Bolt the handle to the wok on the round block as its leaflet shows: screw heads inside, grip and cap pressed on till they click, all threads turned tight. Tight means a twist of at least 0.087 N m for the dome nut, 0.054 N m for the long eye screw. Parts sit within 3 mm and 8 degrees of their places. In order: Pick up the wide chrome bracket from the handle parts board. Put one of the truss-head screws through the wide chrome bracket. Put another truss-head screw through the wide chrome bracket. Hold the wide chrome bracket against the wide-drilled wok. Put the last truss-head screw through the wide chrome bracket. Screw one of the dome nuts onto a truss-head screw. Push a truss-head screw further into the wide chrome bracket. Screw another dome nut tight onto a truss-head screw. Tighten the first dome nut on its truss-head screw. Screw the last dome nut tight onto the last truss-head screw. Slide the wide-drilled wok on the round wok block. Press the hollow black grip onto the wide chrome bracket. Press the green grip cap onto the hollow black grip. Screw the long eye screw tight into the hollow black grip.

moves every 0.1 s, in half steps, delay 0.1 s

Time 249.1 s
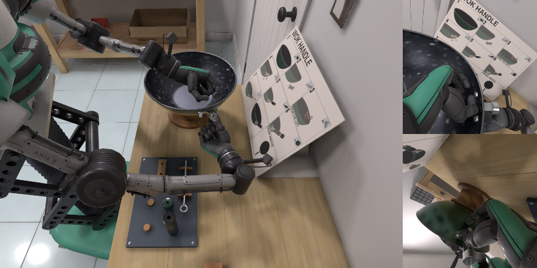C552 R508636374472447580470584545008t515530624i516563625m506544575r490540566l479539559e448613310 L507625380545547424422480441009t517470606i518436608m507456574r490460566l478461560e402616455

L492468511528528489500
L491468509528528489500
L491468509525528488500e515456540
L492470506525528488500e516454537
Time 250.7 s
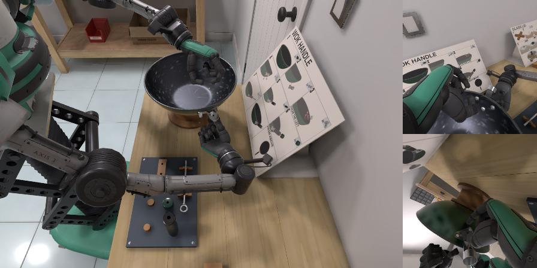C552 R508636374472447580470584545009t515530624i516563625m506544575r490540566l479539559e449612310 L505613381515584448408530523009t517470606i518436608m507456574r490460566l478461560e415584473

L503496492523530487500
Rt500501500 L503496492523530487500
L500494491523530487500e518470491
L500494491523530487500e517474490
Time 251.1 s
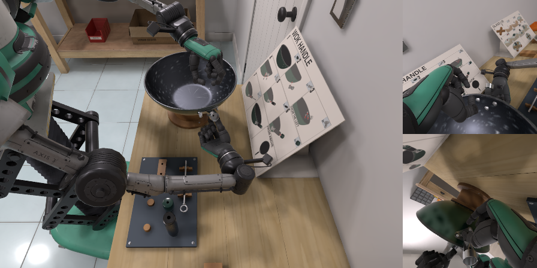C552 R508636374472447580470584545008t515530624i516563625m506544575r490540566l479539559e449612310 L505613380513590459418533547009t517470606i518436608m507456574r490460566l478461560e419578472

L501496493523530487500e516480488
L503496492520530486500
L503498492520530486500
L504500489517534490500
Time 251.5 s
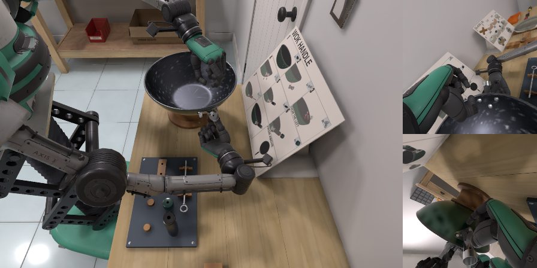C552 R508636374472447580470584545008t515531624i516563625m506544575r490540566l479539559e449613310 L506612378514594470434532568009t517470606i518436608m507456574r490460566l478461560e422573469

L505502491514536491500
L505504491508538494500
L506506490505538496500
Rt500499500 L509508491502540499500
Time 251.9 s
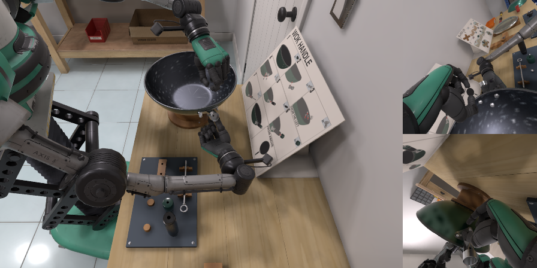C552 R508636374472447580470584545008t515531624i516563625m506544575r490540566l479539559e449613310 L507613376512596474459528586009t517470606i518436608m507456574r490460566l478461560e427576462

L509508491502540499500
L509508491502540499500
L508510489500538500500
L508510489500538500500
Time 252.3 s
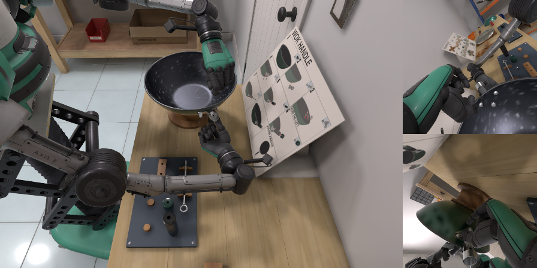C552 R508636374472447580470584545008t515530624i516563625m506544575r490540566l479539559e449613310 L508614375505596473481528594009t517470606i518436608m507456574r490460566l478461560e431578454

L506508490500538500500
L505510493500530500500
L504514494500520500500e516480446
L501510497502510499500e511484472
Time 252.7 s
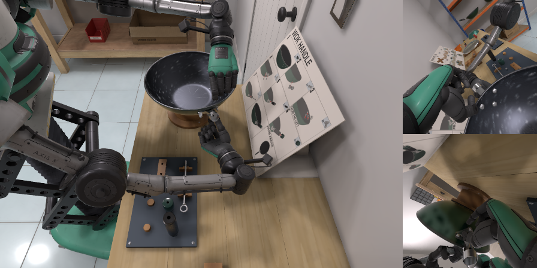C552 R508636374472447580470584545008t515530624i516563625m506544575r490540566l479539559e449613310 L509617373498596471504529596009t517470606i518436608m507456574r490460566l478461560e436576439

L500502500
hold
hold
Rt500501500
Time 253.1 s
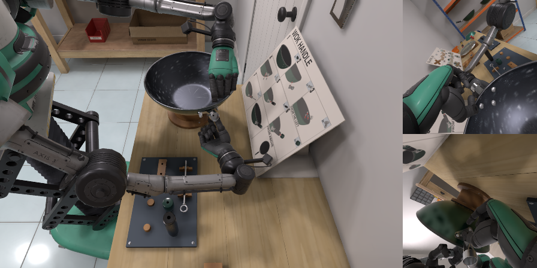C552 R508636374472447580470584545009t515530624i516563625m506544575r490540566l479539559e448613310 L509618372498596472507528596009t517470606i518436608m507456574r490460566l478461560e437574435

Lt500500501i500499501
Lt500504506i498493509
Lt501517515i497479516
Lt499531517i498466514
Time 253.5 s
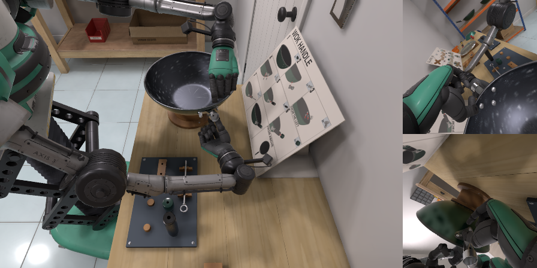C552 R508636374472447580470584545008t515531624i516563625m506544575r490540566l479539559e448613310 L510618372498596472507528596019t518475613i516427618m507456574r490460566l478461560e437574436

Lt499534511i500471507
hold
Lt498513498
Li500496499
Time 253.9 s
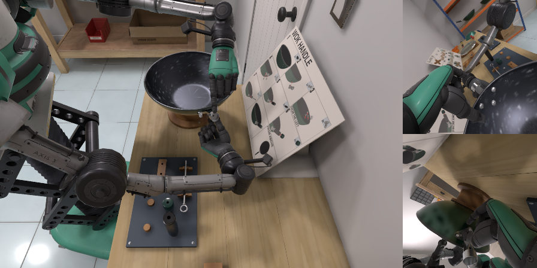C552 R508636374472447580470584545008t515531624i516563625m506544575r490540566l479539559e448613310 L510618372498596472507528596066t517508624i515398625m507456574r490460566l478461560e437574436

hold
hold
Rt500499500
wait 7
L500504500t500492501i500503501
L502510499t500486501i500509501
